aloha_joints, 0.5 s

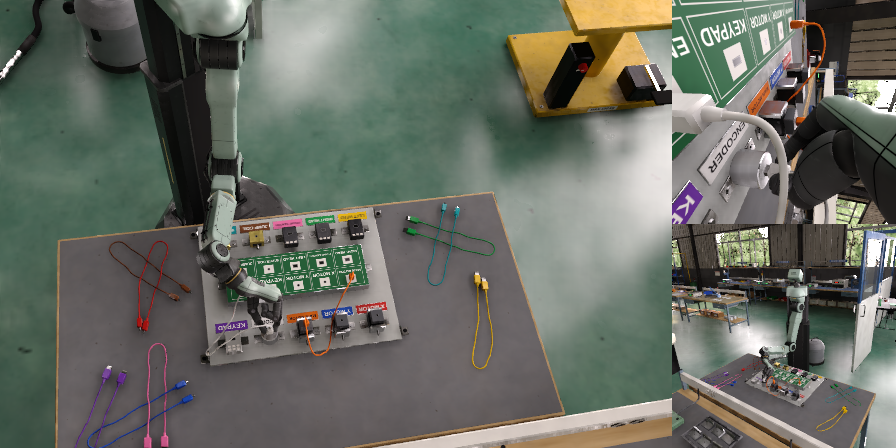R joints 40 11 97 49 -73 -116, 627 -252 873, 67 -34 -66, 49 87 5, 2, tips 19 41 148, 22 71 151, 8 54 76, -14 51 68. Torso joints 644. Base. Camera 1191 -663 2754, -33 36 -87, 63 77 8
[0.695, 0.189, 1.691, 0.858, -1.267, -2.028, 0.02, 0.019, 0.041, 0.148, 0.022, 0.071, 0.151, 0.008, 0.054, 0.076, -0.014, 0.051, 0.068, 0.644, 0.000, 0.000, 0.000]

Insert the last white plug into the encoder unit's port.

[0.699, 0.189, 1.655, 0.860, -1.247, -2.048, 0.00, 0.024, 0.076, 0.133, 0.029, 0.033, 0.131, 0.008, 0.054, 0.075, -0.014, 0.051, 0.068, 0.643, 0.000, 0.000, 0.000]
